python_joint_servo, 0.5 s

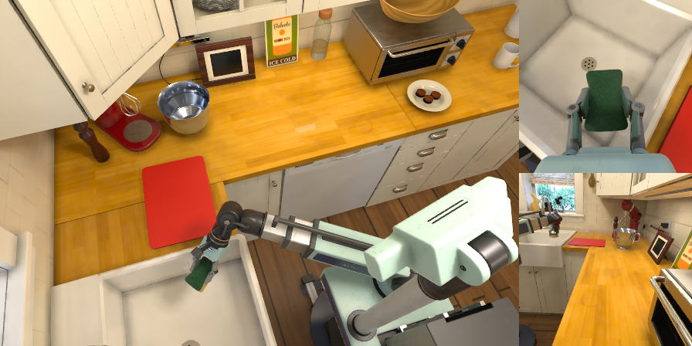R joints -60 98 49 49 -140 80 -67, 231 608 992, -41 56 -72, 81 59 1, 49. Torso joints 585. Base. Camera -110 504 2097, 50 -13 -86, -27 -96 -1
arm.servo_j([-1.054, 1.717, 0.049, 0.049, -2.447, 1.393, -1.165])
arm.gripper.move(0.049)
torso.move(0.585)
base.move(0.000, 0.000, 0.000)

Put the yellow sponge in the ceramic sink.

arm.servo_j([-1.138, 1.671, 0.052, 0.052, -2.549, 1.347, -1.105])
arm.gripper.move(0.048)
